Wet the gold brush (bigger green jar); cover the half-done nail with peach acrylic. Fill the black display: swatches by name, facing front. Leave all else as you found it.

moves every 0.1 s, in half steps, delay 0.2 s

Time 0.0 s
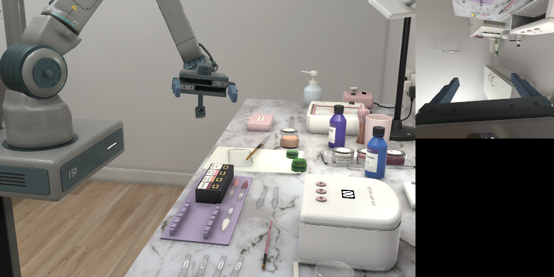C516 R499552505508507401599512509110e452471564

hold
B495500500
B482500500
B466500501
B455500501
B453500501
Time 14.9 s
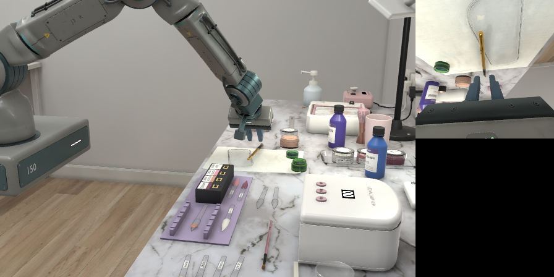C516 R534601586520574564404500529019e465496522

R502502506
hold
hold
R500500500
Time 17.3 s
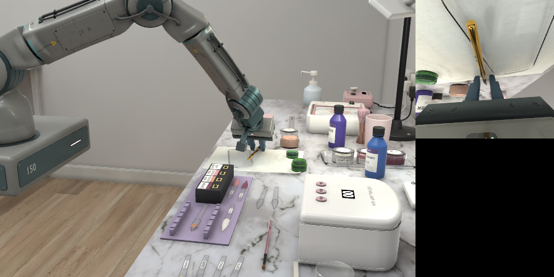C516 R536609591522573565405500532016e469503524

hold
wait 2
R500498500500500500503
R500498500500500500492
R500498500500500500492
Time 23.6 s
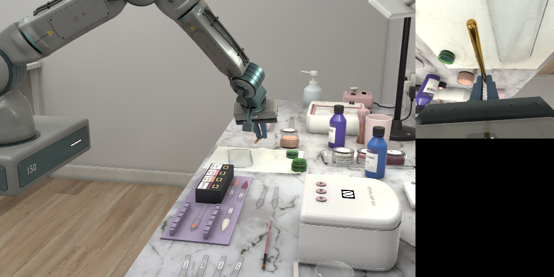C516 R539596582525582552403517518008e462490530

R532472419452472470500
R532476421452472470500
R532480421454472469500
R532484419454472469500
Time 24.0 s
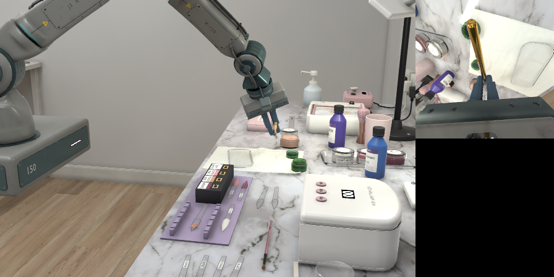C516 R546590565536589528409540487008e456483536

R532488421454474469500
R531496429456474469500
R527502438460476473500
R520508452470484480500
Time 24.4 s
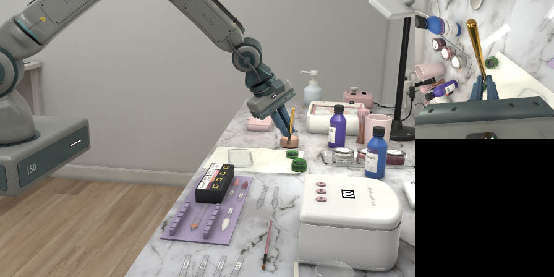C516 R553587548552585507426549454008e454481539

R514508471481490487500
R507506483490494495500
hold
hold
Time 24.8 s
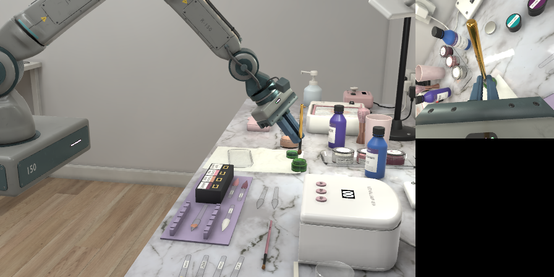C516 R556589541560580500436548439008e455483541

hold
R496512504502502498500
R495522508504502496500
R497526510
R499522508
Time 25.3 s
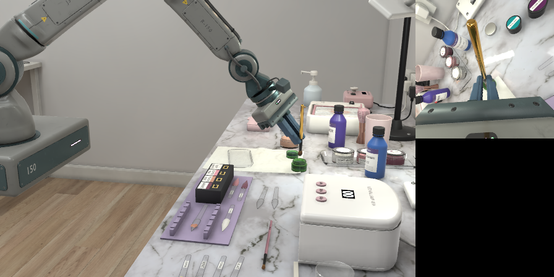C516 R556590541561579500437549440008e456484541

R501518510
R503516508
R502512504
R500504502
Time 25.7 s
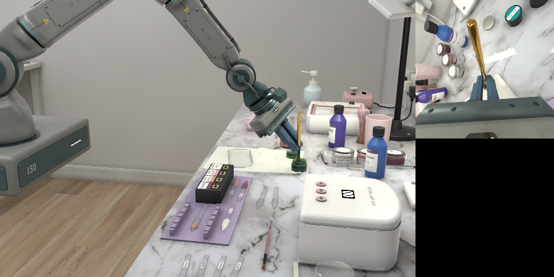C516 R556595543562579500437550441008e458486542

hold
R500496500
R499486492
R497472490
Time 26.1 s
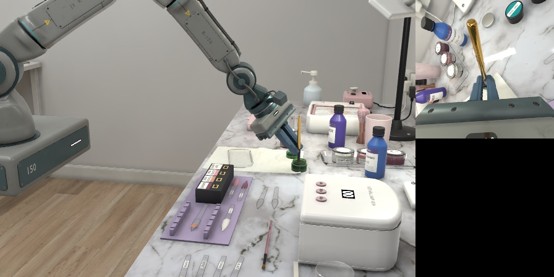C516 R556596544562579500437550441008e458487542

R496458500502500502500
R500452522506500504500
R505458568514498505500
R508472612521496510500
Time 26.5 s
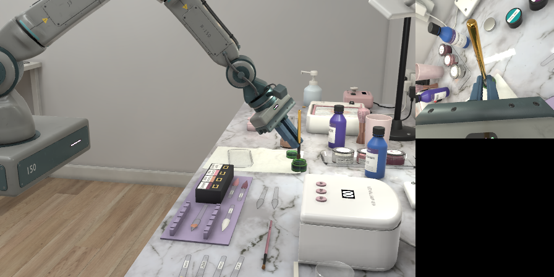C516 R555589543561579501436550441008e454482541

R510488638523494512500
R511504644525494512500
R510520634525494512500
R509530618523496510500
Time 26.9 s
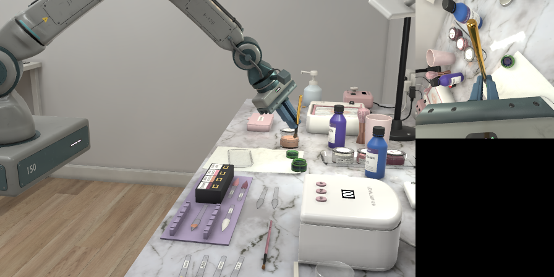C516 R557585568555582515434554447008e456485547

R505534588517496507500
R502528556512498503500
R502516522506498502500
hold
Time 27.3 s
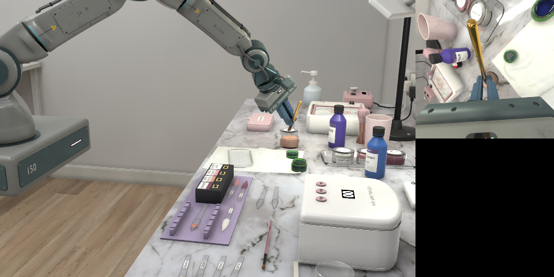C516 R559591591548583529432556453008e460495551

R500500500
R500500500
hold
R500504498
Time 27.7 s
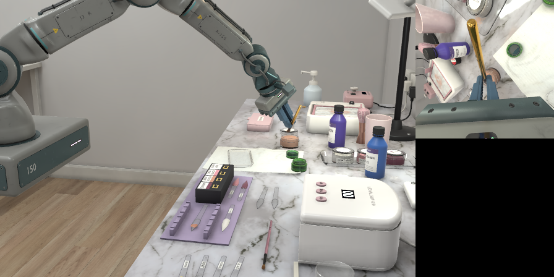C516 R559592593548582530432557454008e461496551

R500506498
R500508500
R500506500
R500504500
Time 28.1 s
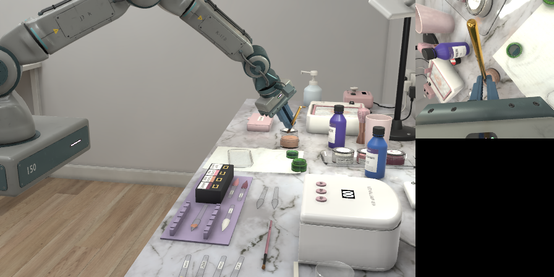C516 R559593592548582530432557454008e461496551

R500504500
hold
R498502500
R498502500
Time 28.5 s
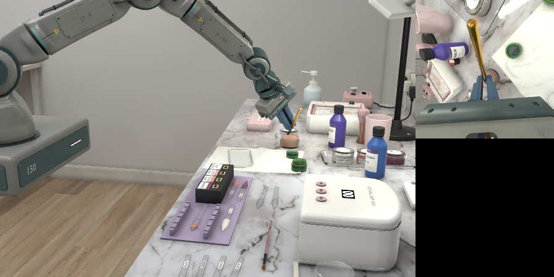C516 R559594592548582530432557454008e462497551

R500502500
R500504500
R500504500
hold
